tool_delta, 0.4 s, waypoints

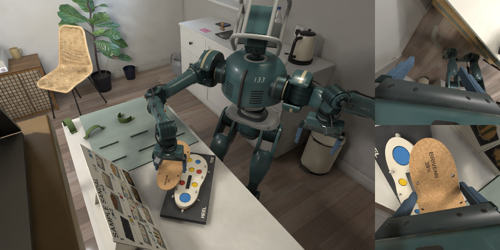R -86 772 663, 0 100 0, -99 0 14, 105. L 451 624 636, 0 100 0, -83 0 55, 110. Base. Camera 876, -1 63 77, 100 2 0

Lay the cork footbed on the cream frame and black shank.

R528458518500501505481 L500500500 B500500500
